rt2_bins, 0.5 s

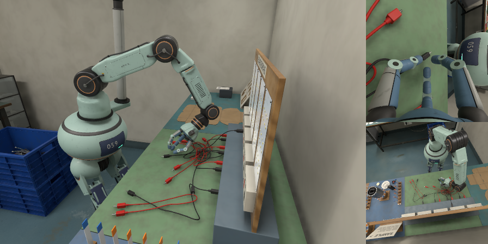R 333 132 42, -41 -65 -64, -90 18 39, 22, tips 0 -19 147, 17 9 146, -16 10 146. Base. Camera 860 -543 556, -52 75 -40, 82 57 -1

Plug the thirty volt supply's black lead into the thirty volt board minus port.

0 119 113 110 129 127 127 216 128 128 128 128 128 128 128 128 128 128 128 128
